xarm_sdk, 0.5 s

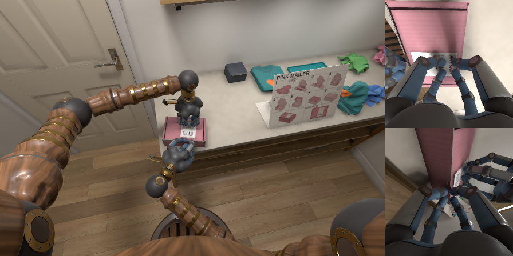R 492 23 900, 82 -38 -43, 9 -66 74, 15, tips 0 -17 179, 17 0 179, 0 17 178, -17 0 179. L 627 17 912, 2 0 -100, 73 68 1, 26, tips 0 22 179, 23 0 180, 1 -23 180, -22 1 179. Base. Head 0 58. Camera 101 1 1679, 53 0 -85, 0 -100 0
right.set_servo_cartesian([492.0, 23.3, 900.0, 120.4, -30.7, 48.6])
right.set_gripper_position(63)
right.move_thumb(0.0, -16.9, 178.6)
right.move_index(17.5, -0.1, 179.0)
right.move_middle(-0.3, 17.3, 178.4)
right.move_ring(-17.1, -0.3, 178.6)
left.set_servo_cartesian([627.4, 16.7, 912.0, 179.2, 0.8, 132.7])
left.set_gripper_position(113)
left.move_thumb(0.0, 22.2, 179.2)
left.move_index(23.1, -0.4, 179.5)
left.move_middle(0.6, -23.2, 179.5)
left.move_ring(-22.5, 0.7, 179.2)
base.move(0.0, 0.0, 0.0)
head.move(-0.1, 58.0)

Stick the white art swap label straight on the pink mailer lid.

right.set_servo_cartesian([495.1, 23.2, 874.5, 120.5, -30.7, 48.6])
right.set_gripper_position(64)
right.move_thumb(0.0, -17.2, 178.3)
right.move_index(17.5, -0.3, 178.4)
right.move_middle(-0.4, 17.4, 178.4)
right.move_ring(-17.2, -0.2, 178.3)
left.set_servo_cartesian([599.2, 18.7, 906.7, 179.3, 0.6, 132.8])
left.set_gripper_position(154)
left.move_thumb(0.0, 28.5, 181.4)
left.move_index(27.3, -0.3, 181.9)
left.move_middle(-1.0, -26.9, 181.3)
left.move_ring(-28.0, -0.8, 181.3)
